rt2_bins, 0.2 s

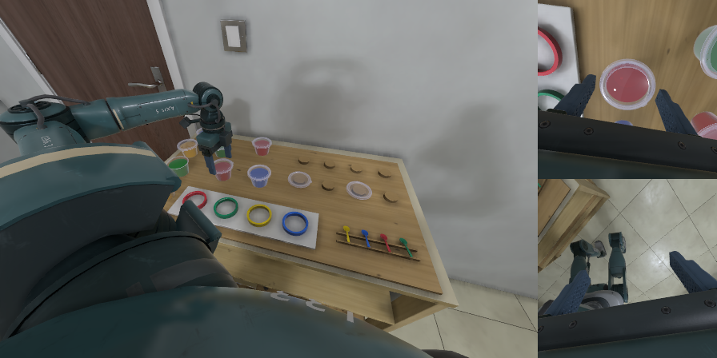R 281 -265 337, 0 0 -100, 0 -100 0, 110. L 327 521 72, -1 0 -100, 92 39 -1, 84. Base. Head 45 43. Camera 88 59 460, 52 52 -68, 71 -71 0

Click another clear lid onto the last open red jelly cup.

0 128 128 128 128 128 128 0 128 128 129 128 128 128 61 128 128 128 128 128
